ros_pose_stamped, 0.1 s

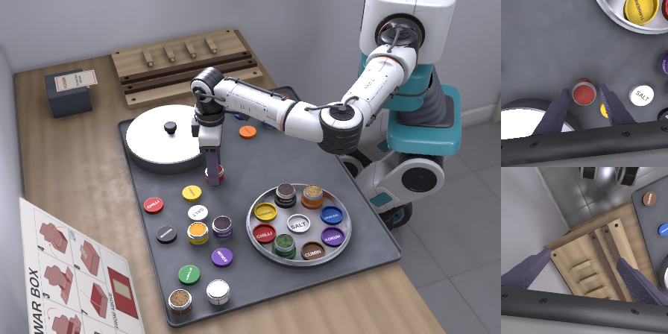R 514 -107 253, 0 0 -100, 0 100 0, 128. L 438 468 38, 1 0 -100, -22 97 0, 58. Base. Camera 100 1378 983, 19 -69 -69, -97 -25 -1
right_pose: {position: {x: 0.5141, y: -0.1067, z: 0.2529}, orientation: {x: 0.000, y: 1.000, z: 0.000, w: 0.000}}
right_gripper: {position: 0.1280}
left_pose: {position: {x: 0.4378, y: 0.4684, z: 0.0385}, orientation: {x: -0.112, y: 0.994, z: 0.000, w: 0.003}}
left_gripper: {position: 0.0578}
base: {forward: 0.0000, left: 0.0000, turn_left: 0.000}

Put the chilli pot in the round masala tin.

right_pose: {position: {x: 0.5143, y: -0.1067, z: 0.2528}, orientation: {x: 0.000, y: 1.000, z: 0.000, w: 0.000}}
left_pose: {position: {x: 0.4375, y: 0.4683, z: 0.0373}, orientation: {x: -0.112, y: 0.994, z: 0.000, w: 0.000}}
left_gripper: {position: 0.0178}
base: {forward: -0.0001, left: 0.0000, turn_left: 0.000}
